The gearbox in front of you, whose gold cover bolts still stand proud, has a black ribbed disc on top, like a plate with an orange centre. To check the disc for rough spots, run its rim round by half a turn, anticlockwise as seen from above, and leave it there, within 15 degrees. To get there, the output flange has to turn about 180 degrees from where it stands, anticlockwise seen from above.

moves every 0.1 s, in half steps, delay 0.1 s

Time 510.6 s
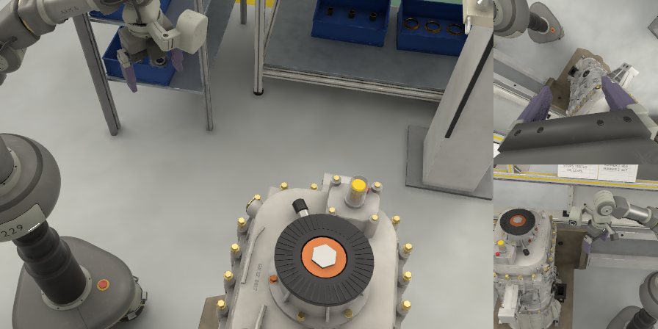C554 R456703452500600500584500554094e381683458

hold
R509504491503502495500
R522512478505508485500
R539522461510512476500
R550528453512516468500
R557532448513516464500
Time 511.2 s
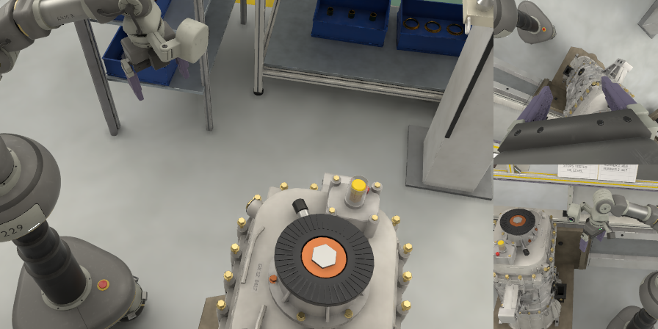C554 R460705448509599503586490549094e379682456

R561534450514518462500
R561534450515518461500
R560536452515518461500
R560534452512518462500
R560534452511520461500
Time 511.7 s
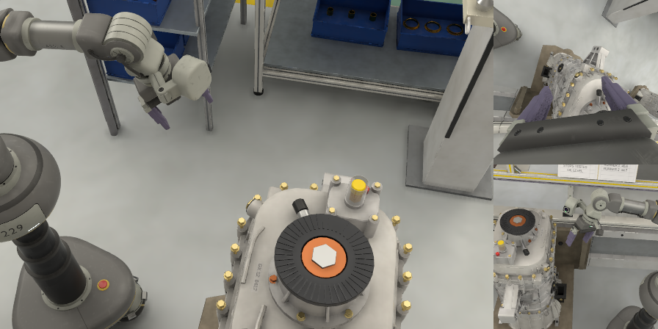C554 R474714437537592511585461535094e372678451

R561534450511522461500
R559534449510522462460
R557532448508524462460
R558532446507524463460
R556532445505526462500
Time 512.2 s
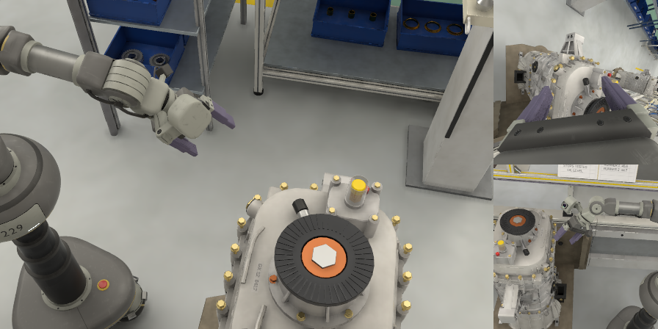C554 R487721425563577509575436518094e370678447

R557530444504526464460
R555530443502530465465
R554530442501530467500
R552528441500532469500
R551528438499532470500
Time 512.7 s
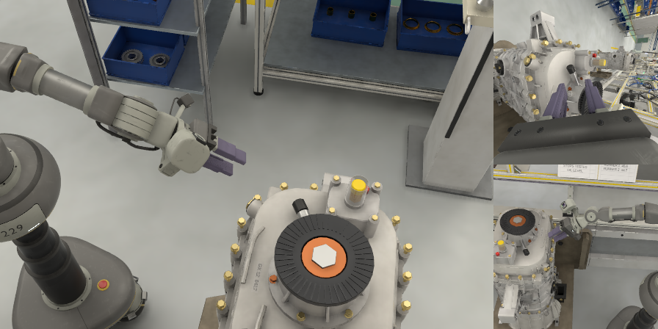C554 R500729411583556493556417501035e373681442

R552528441498534472500
R550528444496536471500
R547526450497536474500
R546524453496534476500
R539520461498530481500
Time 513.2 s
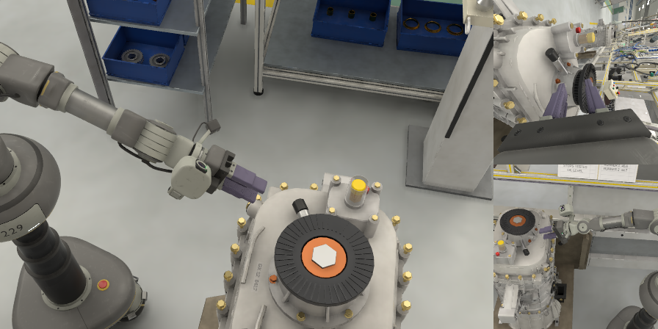C554 R510734400587540472539408490035e381686442

R531516473497524483500
R520510483499516488500
R509504491499510493500
hold
R502502501
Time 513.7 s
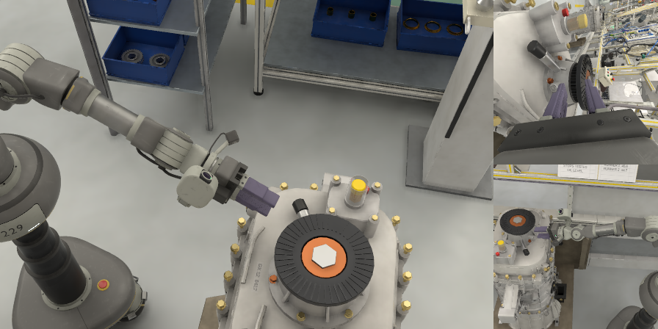C554 R516737394586531459528405486035e390692446

hold
R500500500
hold
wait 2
R521506497495500488500
R544512493487498476500
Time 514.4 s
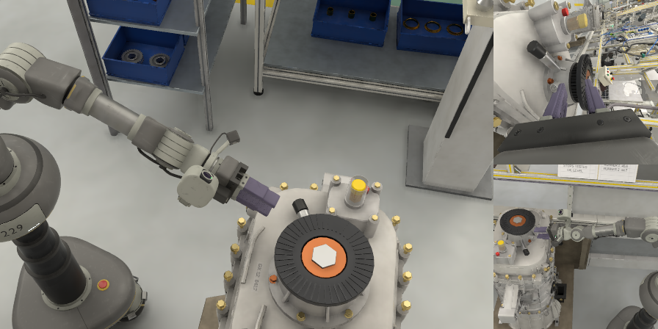C554 R516738394586531459528405486035e390693447

R563516486484498465500
R569514483483498462500
R562506484486498466500
R555504485488498474500
R541500485493498483500
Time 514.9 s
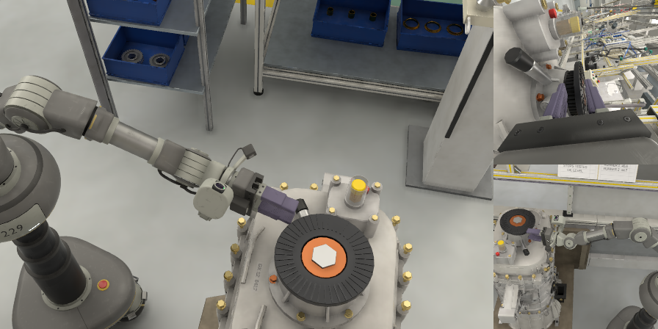C554 R529741391590506457505400498035e400709434

R529500487
R514498494
hold
hold
R500498500500500500464
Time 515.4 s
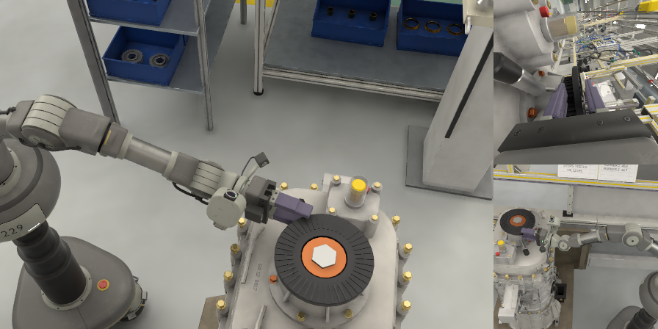C554 R534741389591500458500400500035e403715433

R500500500
hold
hold
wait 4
R496502498
R487502496
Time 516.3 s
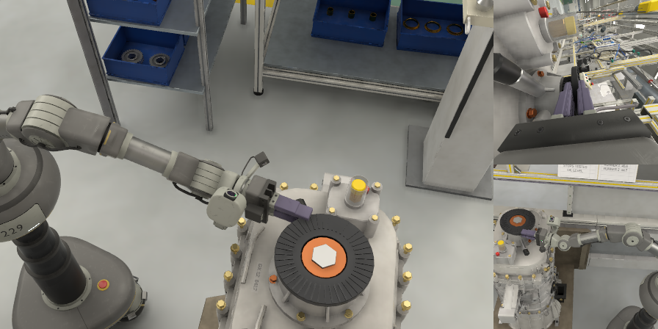C554 R534740389591500458500400500013e403715433

R472502488
R453502474
R435502456
R429502431
R433502411
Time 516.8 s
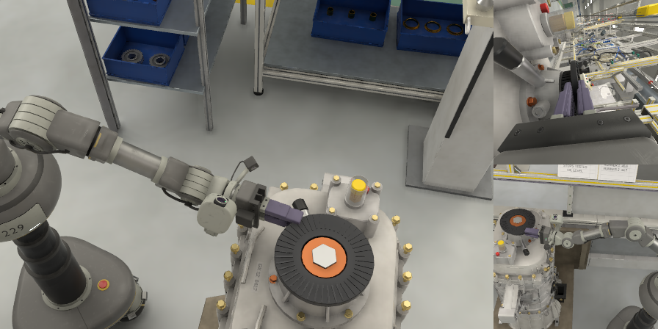C554 R528740386592500461500400500012e398711428

R441502390
R451502375
R471502369
R492502377
R508502403
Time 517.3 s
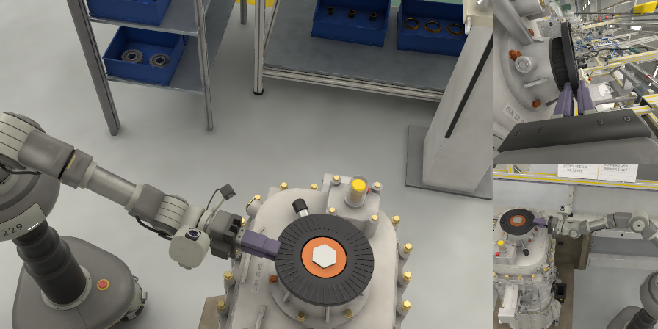C554 R517740365592498461498400500012e389712414

R514502436500508504523
R512502463500508500500
hold
R508502488
hold
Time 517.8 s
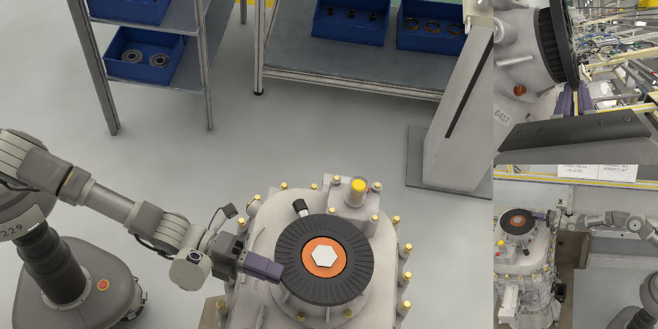C554 R518740357592500460500400500021e390716411

hold
hold
R496498500
R497500496
hold
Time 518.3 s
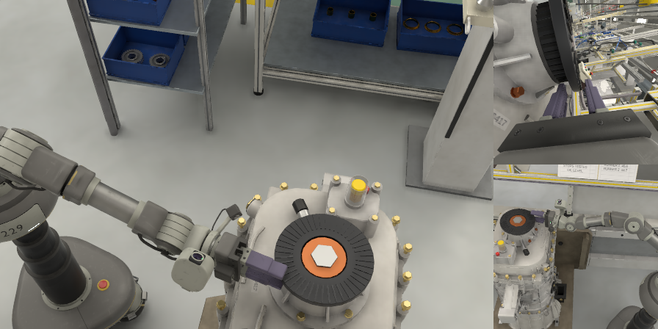C554 R519741357591500458500400500035e391717412

hold
hold
R494498517
R487498536
R487498567
R494500589
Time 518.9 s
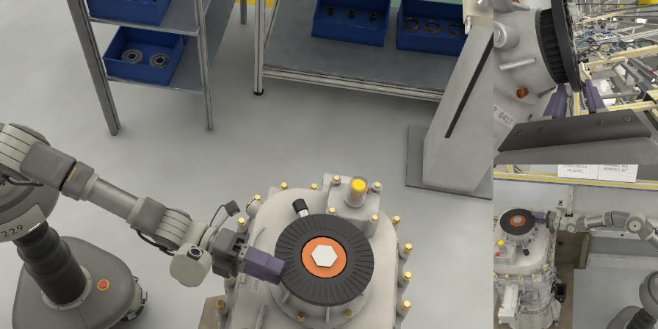C554 R518741360591500458500400500035e390714414

R516500606e517462564
R536500612
R556498604
R566502587
R565500559
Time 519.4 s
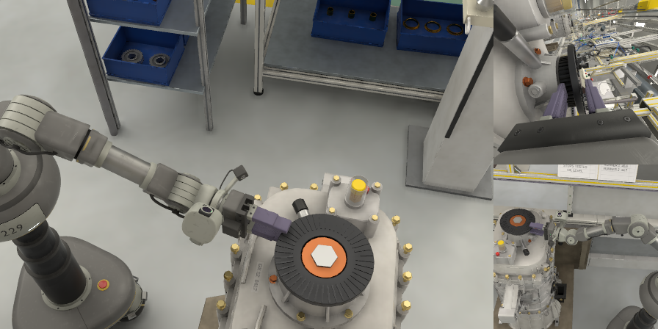C554 R524741383591500458500400500035e395708426

R553498537
R531498518
hold
hold
R497500501500500500464
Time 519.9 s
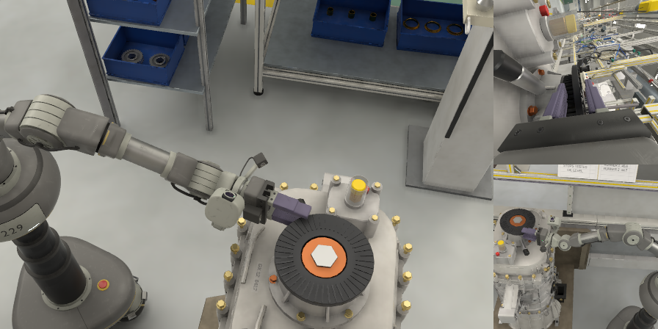C554 R533741389591500458500400500035e402714432

R499500502
hold
R500498500
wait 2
R496502498
R487502494
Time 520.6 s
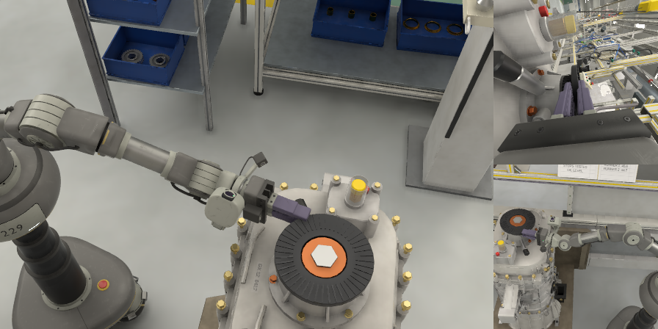C554 R533740389591500458500400500012e402714432

R475502488
R456502471
R440502455
R433502433
R434502412
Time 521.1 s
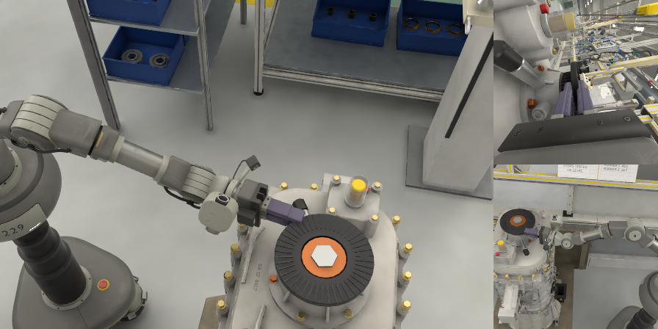C554 R528740386592500461500400500012e396709426

R443502394
R455502379
R471502374
R490502381
R506502407
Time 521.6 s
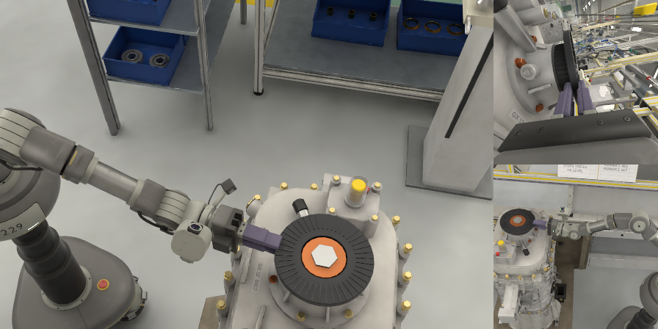C554 R518740371592499462499400500012e389709417

R513502433501510503523
R512502462500508500500
R506502479
R506502487
hold
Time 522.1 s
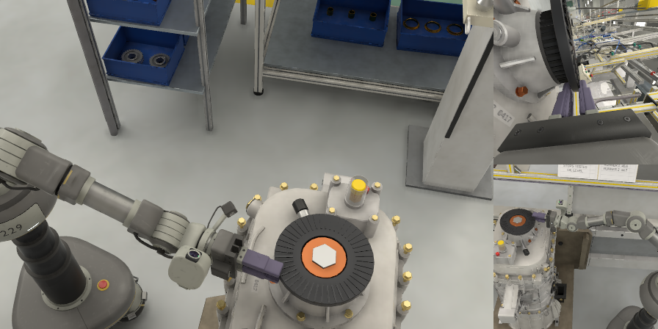C554 R519741357591500460500400500035e390716412

R500496504
hold
hold
R497500496
R496498498
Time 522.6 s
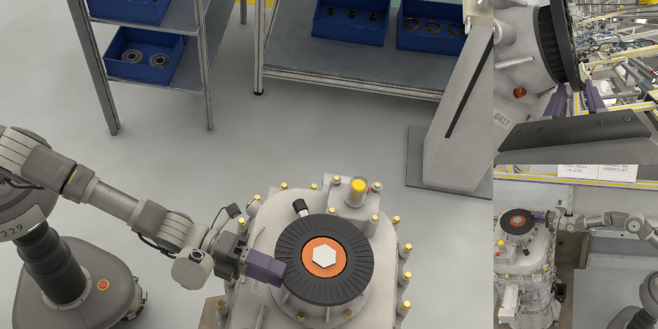C554 R519741358591500458500400500035e391716413

hold
hold
R471498513501500503500
R443496525502500505500e461432516
R412486539507500517500
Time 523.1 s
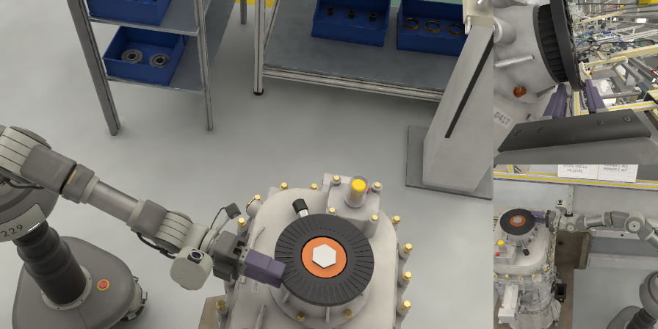C554 R518741358591500458500400500035e390714413

R402474545513500529540
R407452543518500540540
R420434536519500543540
R439426528518500540540
R459434520514500534540
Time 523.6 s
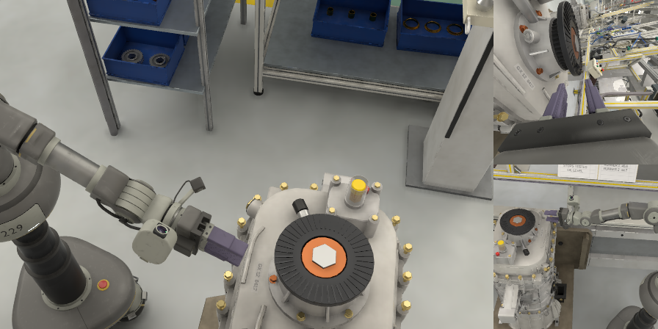C554 R499734367588522459520403490035e374691423

R479456512509500522540
R491478504505500512522
hold
hold
hold
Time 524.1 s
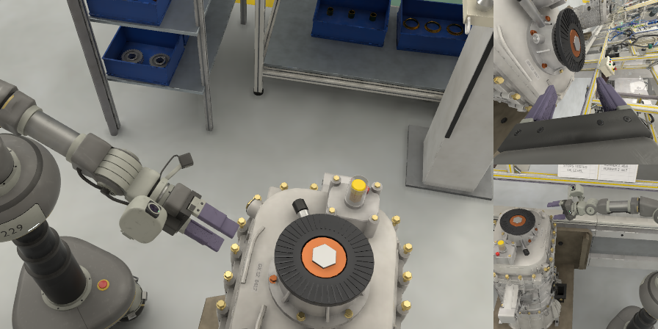C554 R493725369584539461535408483082e370684429

hold
hold
hold
hold
hold
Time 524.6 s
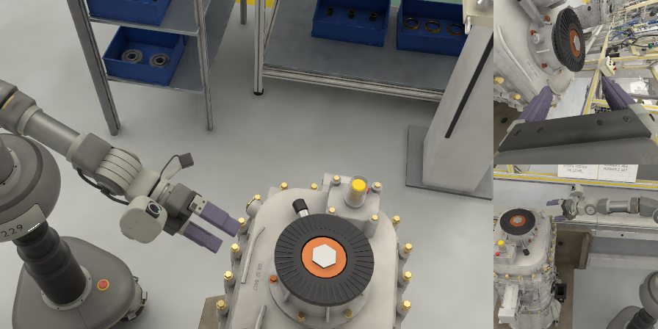C554 R493725369584539461535408483094e370684429

hold
hold
hold
hold
hold
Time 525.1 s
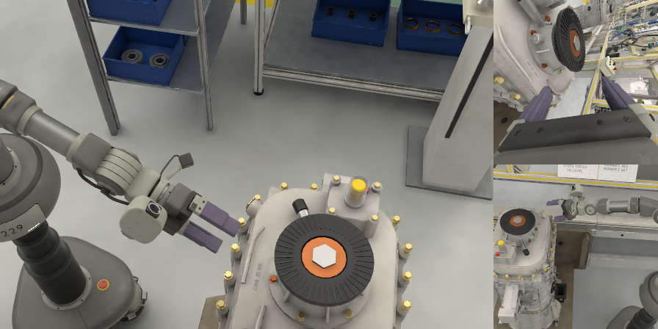C554 R493725369584539461535408483094e370684429

done
